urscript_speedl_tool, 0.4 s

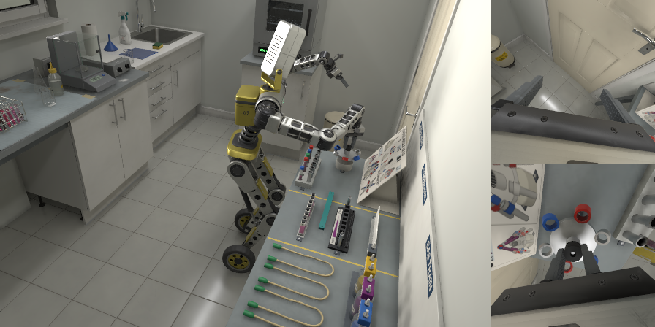R 604 975 1711, 0 100 0, -99 0 -15, 31. L 639 792 2187, 69 71 14, 19 0 -98, 110. Base. Camera 1886, 3 55 84, 100 -6 0

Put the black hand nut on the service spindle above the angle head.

speedl(in_tool([0.001, 0.001, 0.001, 0.00, 0.00, 0.98]), a=5) # right
rq_move(158) # right
speedl(in_tool([0.000, 0.000, 0.000, 0.00, 0.00, 0.00]), a=5) # left
rq_move(0) # left
set_base([0.000, 0.000, 0.000])
